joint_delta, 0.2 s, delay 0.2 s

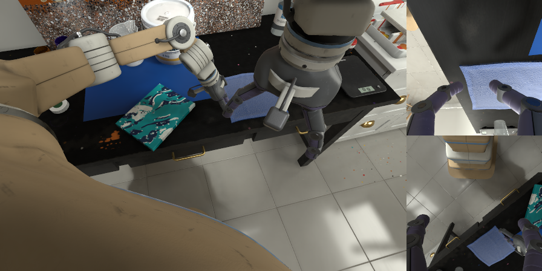R joints 144 -17 -111 92 -47 48 119, 281 40 1105, 0 0 -100, 0 100 0, 126, tips 0 -74 146, 0 74 147. L joints 55 31 -58 72 -64 -20 -30, 501 200 827, 27 -36 -89, 77 64 -2, 38, tips 0 30 147, 0 -24 147. Torso joints 535. Camera 77 38 1387, 43 27 -86, 53 -85 0

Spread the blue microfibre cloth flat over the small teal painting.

R500499501499500500500500 L540397455354507460504475t500486497i500515495
